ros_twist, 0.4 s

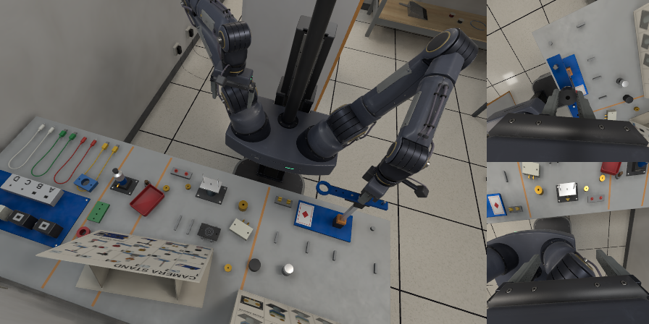R 155 -200 354, 0 0 -100, 0 -100 0, 110. L 316 291 270, 0 2 -100, 90 -44 -1, 33. Base. Camera 778 -17 1002, -52 -10 -85, -29 95 7

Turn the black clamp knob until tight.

right_twist: {linear: {x: 0.000, y: 0.001, z: 0.000}, angular: {x: 0.00, y: 0.00, z: 0.00}}
right_gripper: {position: 0.110}
left_twist: {linear: {x: 0.000, y: -0.001, z: 0.000}, angular: {x: -0.01, y: 0.04, z: -1.91}}
left_gripper: {position: 0.020}
cmd_vel: {linear: {x: 0.000, y: 0.000}, angular: {z: 0.000}}
